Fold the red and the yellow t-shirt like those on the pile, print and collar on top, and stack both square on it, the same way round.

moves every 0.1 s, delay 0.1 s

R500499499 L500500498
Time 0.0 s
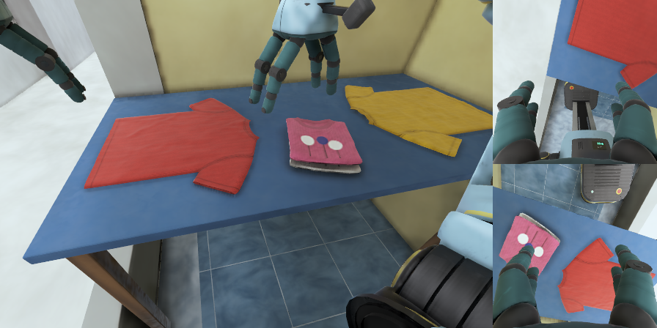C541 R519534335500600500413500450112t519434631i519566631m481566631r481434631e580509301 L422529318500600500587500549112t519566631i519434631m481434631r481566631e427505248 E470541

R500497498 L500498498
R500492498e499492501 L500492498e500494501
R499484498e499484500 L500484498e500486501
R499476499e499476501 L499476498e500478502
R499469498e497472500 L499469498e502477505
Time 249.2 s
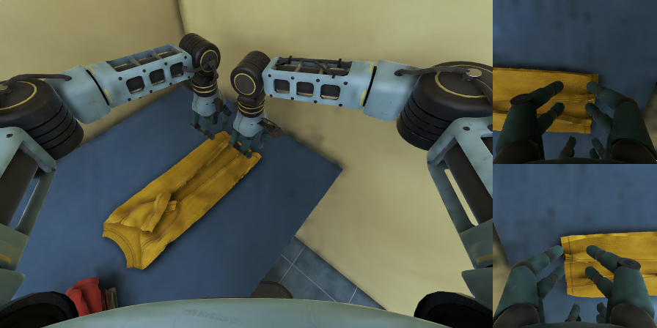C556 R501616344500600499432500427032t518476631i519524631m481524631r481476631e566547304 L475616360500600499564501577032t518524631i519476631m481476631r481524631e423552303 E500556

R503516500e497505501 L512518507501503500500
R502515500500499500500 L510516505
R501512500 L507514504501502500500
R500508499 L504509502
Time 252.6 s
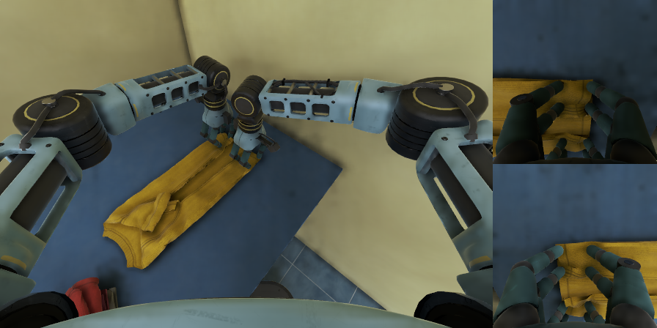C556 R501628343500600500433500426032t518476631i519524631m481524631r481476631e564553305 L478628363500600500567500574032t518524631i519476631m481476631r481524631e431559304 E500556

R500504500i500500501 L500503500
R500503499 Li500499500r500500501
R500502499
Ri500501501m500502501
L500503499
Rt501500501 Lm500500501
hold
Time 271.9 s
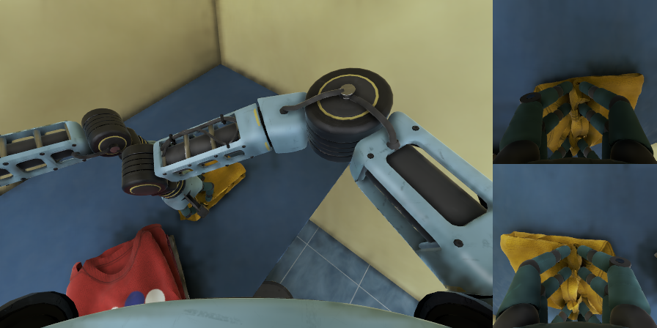C556 R468624308520596522436529429016t518482630i519515630m481515630r481484630e530547299 L446624328520596522564470571015t518517631i519486630m481484630r481515630e378555267 E500556

Rt500499501m500503501r500497501 L501499499t500501500i500496500m500497500r500504500
R500498498t500501500i500499500m500499500r500501500 L500498498r500499500
R500498498t500504499i500493499m500492499r500508498 L500497498500500501500t500498500i500505499m500504499r500495499
R500495498t500508498i500486497m500487497r500514496 L500495498499500501500t500495499i500510498m500510498r500489498
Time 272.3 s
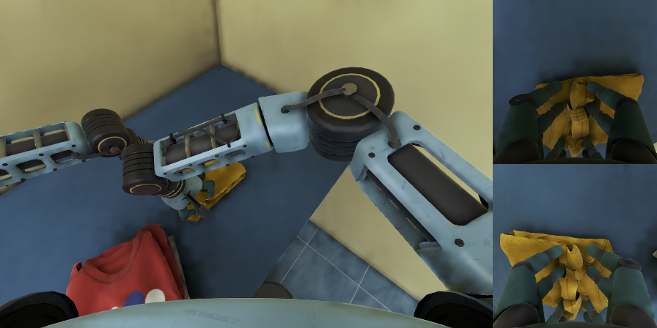C556 R468624308519596522436529429033t518475631i519524631m481525631r481476631e530547299 L446624328520595522564470571033t518524631i519475631m481475631r481525631e378555267 E500556

R500492498499500501500i500489497m500489497r500512497 L500492498498500502500t500493498i500513497m500512497r500488497
R500488498497500503500t500504500i500494499m500495499r500506499 L500488498497500503500t500495498i500508498m500508498r500493498
R501484498496500504500i500499501r500501501 L500484498496500504500t500498500i500503500m500503500r500497500
R501481499495500505500i500501501m500501501r500499501 L501482499496500504500i500499501m500499501r500501501
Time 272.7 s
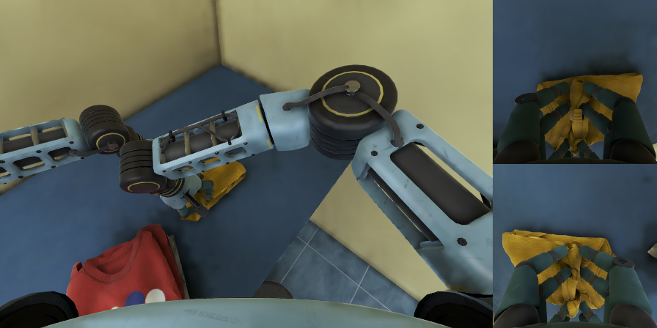C556 R468622307518596521436527428014t518483630i519513628m481514629r481488628e531546300 L445622328518596521564473572016t518518629i519486629m481485629r481514629e379555267 E500556

R502480500495500505500i500501501m500501501r500498501 L502480500495500505500t500506502i500489502m500490502r500510502
R505479504494500505500t500494501i500510502m500509502r500489502 L505479504494500505500i500490502
R509478508493500506500t500493501 L509478508493500506500
R514478513492500507500i500509501 L514478513492500507500
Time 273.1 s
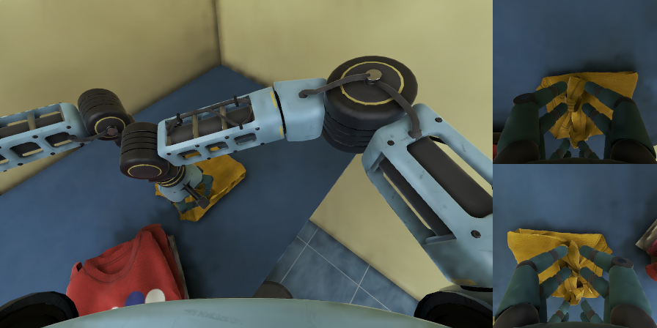C556 R468616307512598515435519427018t518481630i519515630m481517630r481484630e536544301 L445616328513598515565480573027t518522631i519480630m481480630r481520630e380553270 E500556

R518479517492500507500 L518479517492500508500e526489537
R521484520492501507500m500502500 L521483520492500508500e530489538
R521490520493500506500e530500505 L521488520493500507500e531493537
R521495521493500506500 L521494520493500506500
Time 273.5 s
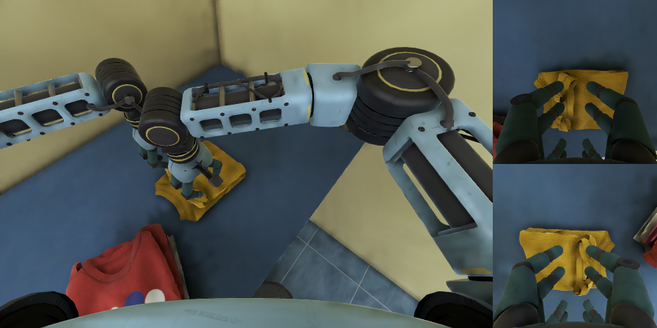C556 R473609312505600506434508426032t518476631i519524631m481523631r481476631e546543304 L450609333505600506566492574031t518524631i519476631m481476631r481524631e388550281 E500556

R521499521494500506500 L521498520494500506500
R521502522494500505500 L522501521495500505500
R522503522495500505500 L522503522496500505500
R522505521495500504500 L522505521496500504500
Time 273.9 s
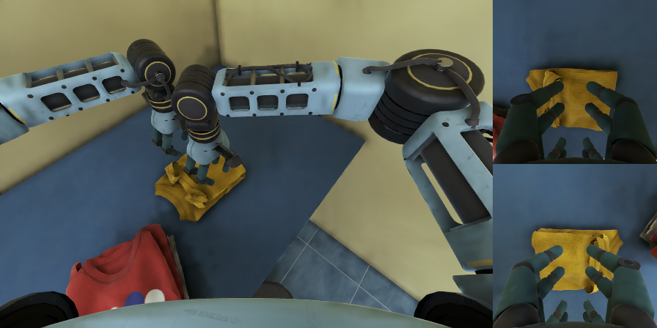C556 R479608319498600498433497425032t518476631i519524631m481524631r481476631e555544305 L456608340498600498567503574031t518524631i519476631m481476631r481524631e399549292 E500556

R521506520496501504500 L520506520496500504500
R520507519497500503500 L519507519497500504500
R517507517497500503500 L517507516498500503500
R512505511 L512505511499500502500
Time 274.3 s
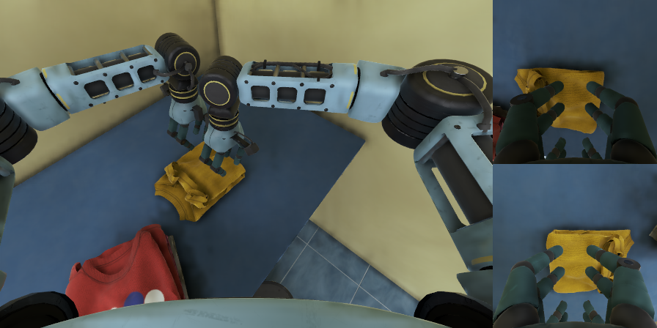C556 R486610326493599493434490426032t518476631i519524631m481524631r481476631e561547305 L463610347493599492566510574031t518524631i519476631m481476631r481524631e411550299 E500556

hold
hold
hold
hold
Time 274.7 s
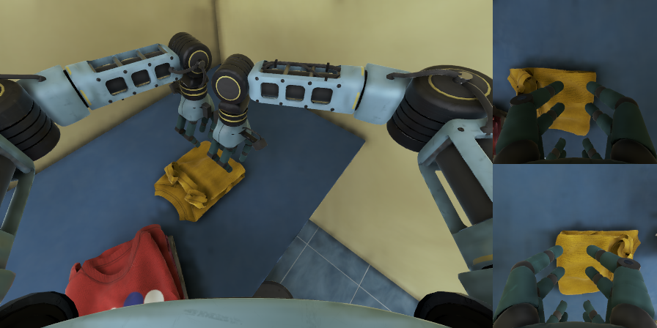C556 R489611329491599491434487426032t518476631i519524631m481524631r481476631e563549304 L466611350492599491566512574031t518524631i519476631m481476631r481524631e416551301 E500556

hold
R503503502499500501500 L503503501499500501500
R505507504498500502500 L506506503498500502500
R508511507497500503500 L508510506496500503500
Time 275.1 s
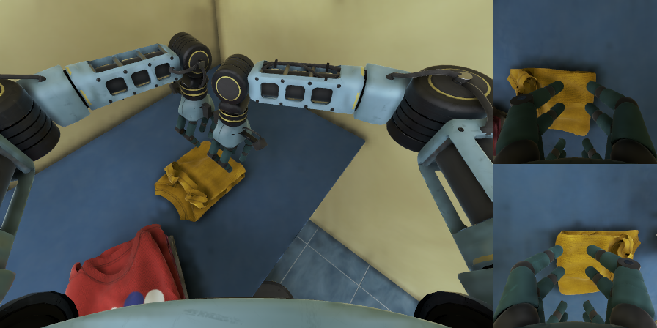C556 R489612329491599491434487426032t518476631i519524631m481524631r481476631e564549305 L466612350492599491566512574031t518524631i519476631m481476631r481524631e416551301 E500556

R509513508496500503500 L510513508496501504500
R510515508496500504500 L510515508496501504500
R509516507496501504500 L509516507496500504500
R507517505497501503500e503508499 L507516504497500503500
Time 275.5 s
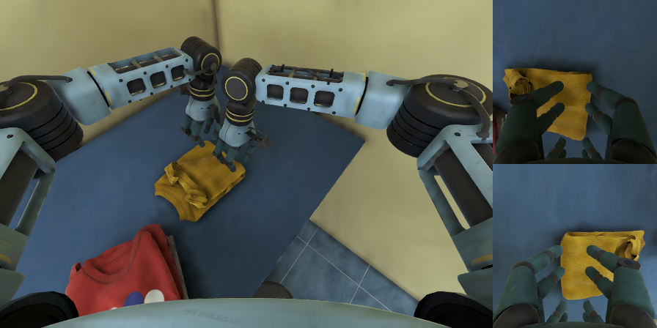C556 R491616332488598486434482427032t518476631i519524631m481524631r481476631e565552304 L469616352488598486566518573031t518524631i519476631m481476631r481524631e424553303 E500556

R504517503497500502500 L504516502497500503500
R502516502498500502500 L502516501
R501515501498500502500 L501515500498500502500
R501514500 L501514500
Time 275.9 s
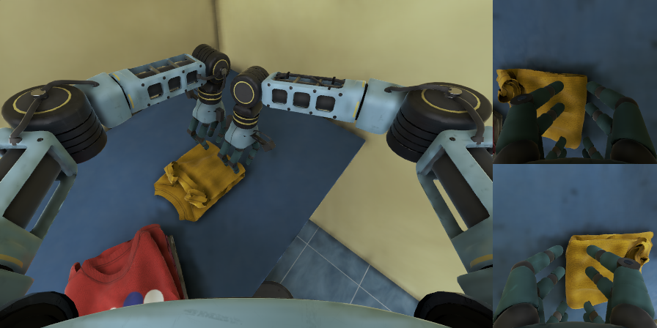C556 R493621334485597483435477428032t518476631i519524631m481524631r481476631e566555304 L470621354484597482565524572031t518524631i519476631m481476631r481524631e431555304 E500556

R501513499499500501500 L501512500499500501500
R501510499 L501510499
R500508499500500501500 L500509499
R500505499
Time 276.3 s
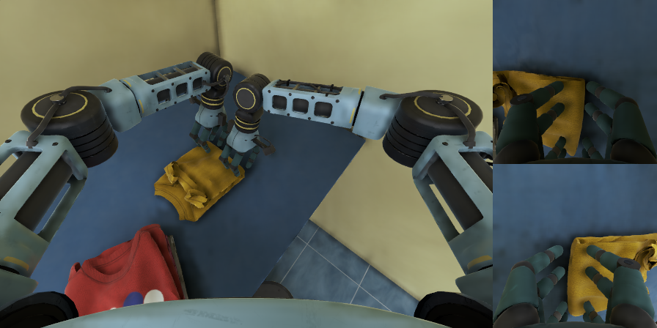C556 R493626334483597481435475428032t518476631i519524631m481524631r481476631e566558304 L471625354483597481565526572031t518524631i519476631m481476631r481524631e435558304 E500556

R500503499
hold
hold
hold
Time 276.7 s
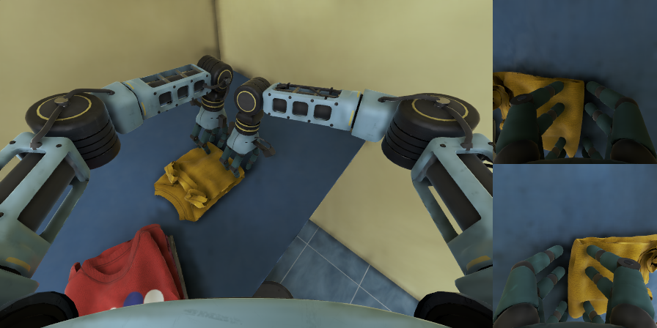C556 R493627334483597481435474428032t518476631i519524631m481524631r481476631e566559303 L470627354483597481565526572031t518524631i519476631m481476631r481524631e435559304 E500556

hold
hold
R500499499 L499499498
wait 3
R499497498
R499494498
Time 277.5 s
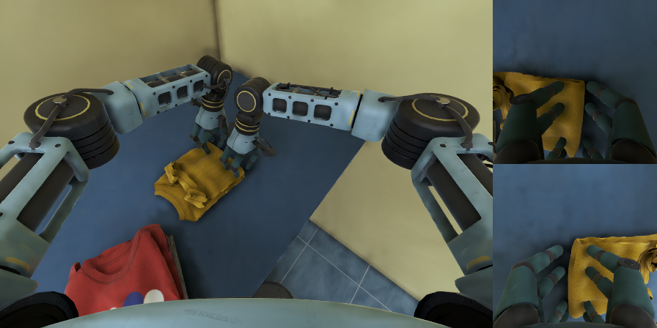C556 R493627334483597481435474428032t518476631i519524631m481524631r481476631e566559303 L470627354483597481565526572031t518524631i519476631m481476631r481524631e435558304 E500556

R499494497
R499495497499500500500
R498498497
R498500497
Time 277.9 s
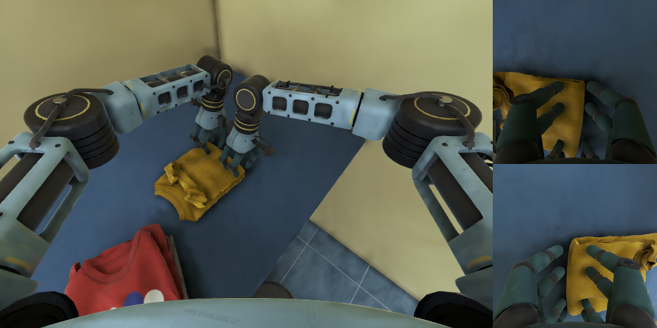C556 R492625333483597481435474428032t518476631i519524631m481524631r481476631e566558304 L470627354483597481565526572031t518524631i519476631m481476631r481524631e435558304 E500556

R498503496
R498505496
hold
hold
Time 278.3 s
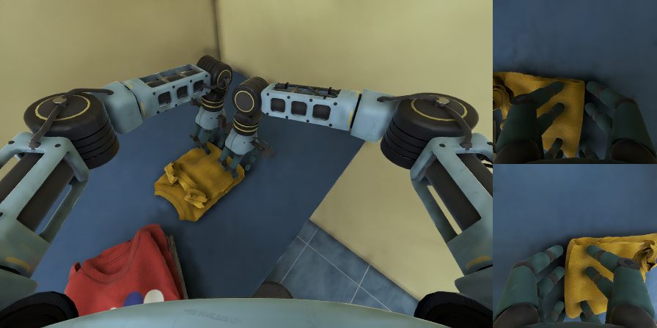C556 R492626332483596480435474429032t518476631i519524631m481524631r481476631e565558304 L470627354483597481565526572031t518524631i519476631m481476631r481524631e435558304 E500556

R500501499
hold
hold
hold
Rt500502500i500498500m500498500r500502500 L500500499t500497500i500502500m500501501r500499501
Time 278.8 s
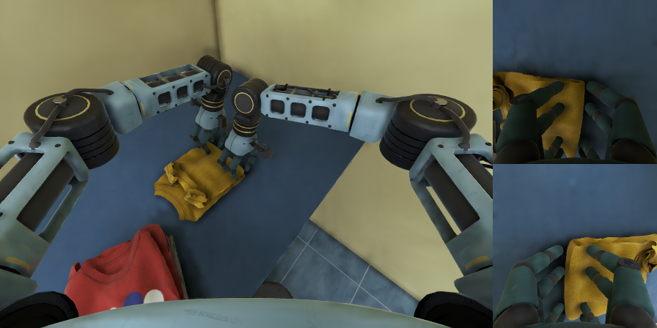C556 R491627332483596480435474429032t518476631i519524631m481524631r481476631e565559303 L470627354483597481565526572031t518524631i519476631m481476631r481524631e435558304 E500556

R500500499t500505500i500495500m500495500r500505500 L500501499t500495500i500505500m500504501r500496501
Rt500505500 Lt500495500m500504500
R500501499t500505500i500495500m500495500r500505500 L500501498t500495500i500505500m500505500r500495500
Rt500505500i500495500m500495500r500505500 L500501498t500495500i500505500m500506500r500494500
R500501499t500505500i500495500m500495500r500505500 Lt500495500i500505500r500494500
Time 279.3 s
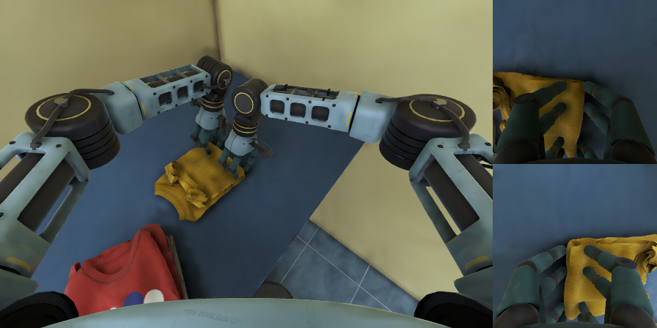C556 R491627332483596480435474429023t518481631i519520631m481520631r481481631e565559304 L470627354483597481565526572022t518518631i519481631m481480631r481520631e435559304 E500556

R501501499t500505500i500495500m500495500r500505500 L500501499t500495500i500505500m500506500r500494500
R501501499t500505500i500495500m500495500r500505500 L500501499t500495500i500506500m500506500r500494500
R501501499t500505500i500495500m500495500r500505500 L500502499t500494500i500506500m500506500r500494500
R500502499t500505500i500494500m500495500r500505500 Lt500494499i500506499m500507499r500494499
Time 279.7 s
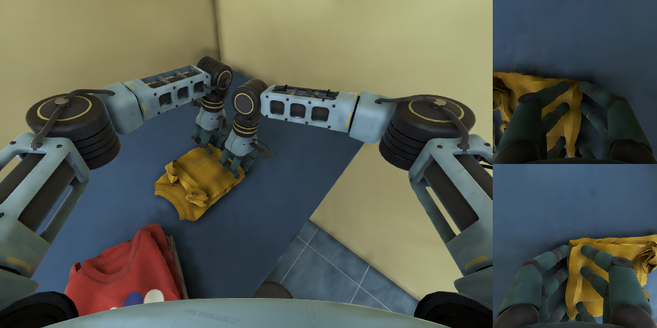C556 R491628333482596480435474429013t518487631i519516631m481515631r481486631e565559304 L470628354483597481565526572012t518513631i519485631m481484632r481514632e435559304 E500556

Rt500506500i500494500m500494500r500506500 Lt500494499i500506499m500508499r500493499
Rt500506499i500493499m500493499r500506499 Lt500494499i500506499m500504498r500493499
Rt500507499i500497499m500493499r500507499 Lt500495500i500506500m500503499r500493499
Rt500502499m500497499r500508499 Lt500495500i500506500r500498499
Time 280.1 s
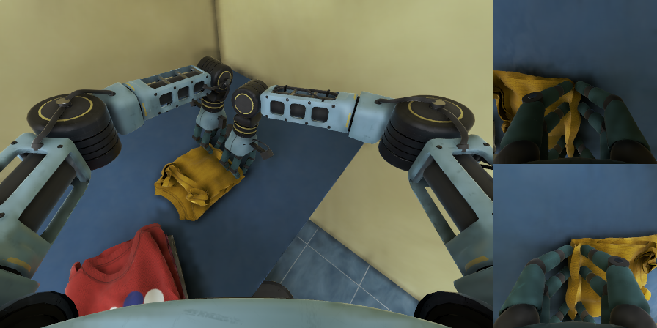C556 R491628333482596480435474429008t518490632i519515633m481513632r481489632e565559304 L470628354483597481565526572001t518507631i519489631m481486632r481511632e435559304 E500556

Rt500504499i500494498m500495498r500504498 Lt500495500i500507499
Rt500514493i500477490m500478490r500520490 Lt500494497i500511495m500512496r500489496
Rt500524486i500463478m500464478r500534477 Lt500483490i500527484m500528486r500472485
Rt500529480i500455467m500457467r500541467 Lt500474482i500540470m500540473r500461472
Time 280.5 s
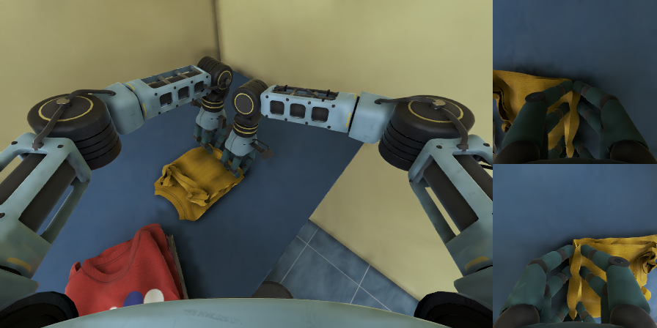C556 R491628333482596480435473429005t519493631i519514632m481512632r481491632e565559304 L470628355483597481565526572000t518505632i519491632m481487632r481508631e435559304 E500556

Rm500458468 Lt500472480i500542467m500542469r500461469
Ri500457468r500540468 Li500540468
Rt500527482 Lm500542469
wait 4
R500499499501502499500 L499499498501502500500
R500495499502504498500 L498495497502504500500
R500492499503503498500 L497492496502503499500
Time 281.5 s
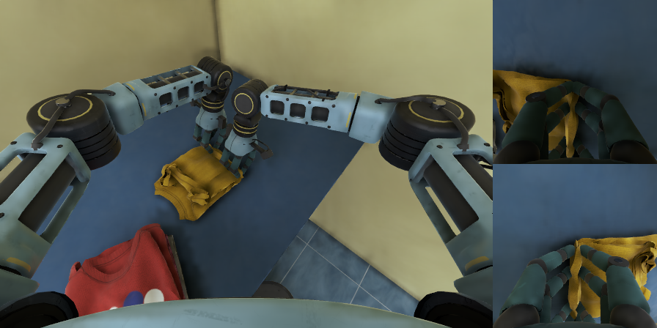C556 R491627333483597481434474429003t519494631i519513632m481511631r481491632e565559304 L470627354483597481566526571000t518502630i519493631m481488632r481506631e435559304 E500556

R500489498503501498500 L496488496502501499500
R499486497502498498500 L496486494502498498500t500475483
R499484497502497498500 L496484494502497498500
R498482497502496498500 L495482493502496498500
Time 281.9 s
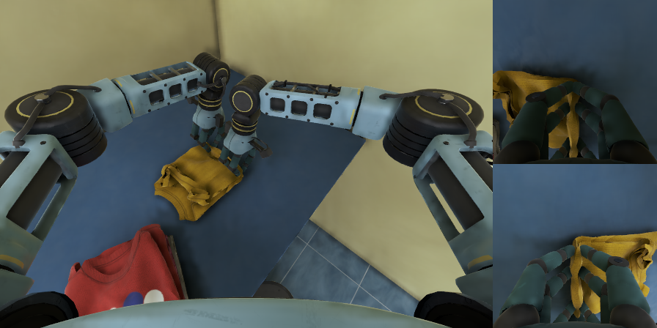C556 R491624332485597484433477429003t519494631i519513632m481510631r481491632e566557304 L469624353484597484567523571000t518502630i519493631m481488632r481506631e430557304 E500556

R497481496503496497500 L495481493503496497500
R496480495503496497500e495486501 L494480493503497497500
R496478494503497497500e496484501 L494479492503497497500
R496477494503498497500 L493477492503498497500
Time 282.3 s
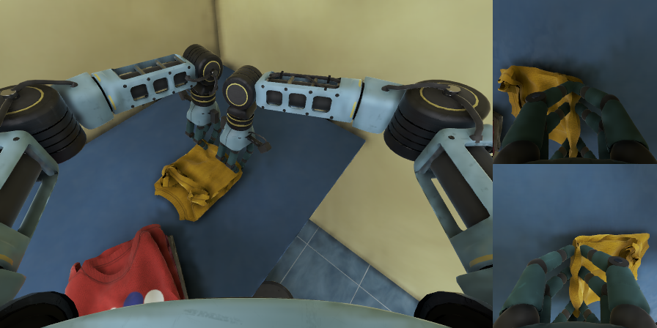C556 R490618331488598486436482425003t519494631i519513632m481510631r481491632e565554304 L467618351487598486564519574000t518502630i519493631m481488632r481506631e423554303 E500556

R495476492504499497500 L493475491503499497500r500461468
R493474491504500497500 L493474490503499497500
R492472489504500496500 L492472489504500497500
R490472487504500496500 L491472488504500497500
